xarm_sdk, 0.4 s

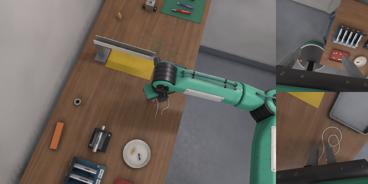R 388 -656 33, 0 0 -100, -87 -49 0, 19. L 587 -82 302, 0 0 -100, 0 -100 0, 110. Camera 435 -338 890, 3 -36 -93, -98 -20 4
right.set_servo_cartesian([388.0, -655.9, 32.9, 180.0, -0.1, -60.4])
right.set_gripper_position(146)
left.set_servo_cartesian([586.6, -82.0, 302.1, -179.9, 0.1, 0.1])
left.set_gripper_position(850)

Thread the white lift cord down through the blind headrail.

right.set_servo_cartesian([389.4, -656.8, 7.9, 180.2, -0.5, -59.9])
left.set_servo_cartesian([586.4, -82.1, 302.1, -179.9, 0.1, 0.1])
